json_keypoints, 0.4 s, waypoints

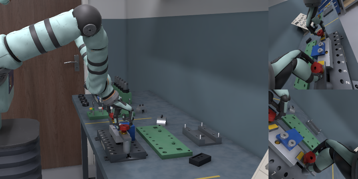R 485 -86 115, 0 0 -100, 100 0 0, 19, tips 12 16 104, 13 59 105, 6 37 54. L 483 89 115, 0 1 -100, -65 76 1, 19, tips 14 -17 104, 13 -60 106, 5 -37 53. Base. Camera 205 -1237 500, 26 94 -20, 96 -27 -1
{"right": {"points": [485.0, -86.7, 235.1, 465.0, -86.2, 115.2, 504.0, -86.3, 115.0], "thumb": [11.9, 16.5, 104.4], "index": [13.1, 59.0, 105.1], "middle": [5.6, 37.1, 53.7]}, "left": {"points": [483.0, 88.2, 235.2, 470.1, 103.8, 115.3, 495.6, 74.3, 115.1], "thumb": [13.5, -17.0, 104.4], "index": [13.0, -59.8, 105.6], "middle": [5.5, -37.3, 53.1]}, "base": [0.0, 0.0, 0.000]}

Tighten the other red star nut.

{"right": {"points": [483.8, -84.8, 235.0, 473.5, -77.3, 115.0, 492.7, -92.4, 114.9], "thumb": [14.6, 29.1, 102.2], "index": [14.3, 47.2, 102.2], "middle": [5.6, 37.1, 53.6]}, "left": {"points": [483.3, 89.3, 235.8, 482.9, 100.8, 115.8, 484.0, 77.3, 115.9], "thumb": [14.2, -30.5, 101.7], "index": [14.7, -45.6, 102.3], "middle": [5.5, -37.3, 53.0]}, "base": [-0.1, 0.0, 0.000]}
